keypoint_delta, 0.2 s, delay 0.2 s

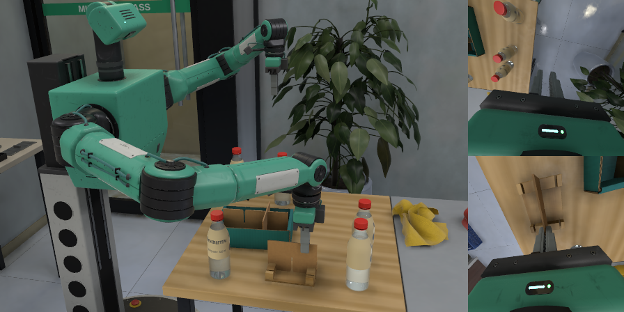R 153 632 1019, 0 100 -1, 25 1 97, 2. L 128 373 1622, 0 100 0, 22 0 98, 15. Base. Camera 1493, -1 35 94, 100 4 0

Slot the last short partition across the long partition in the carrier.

R500490501502500504500500495 L500500500 B500500500
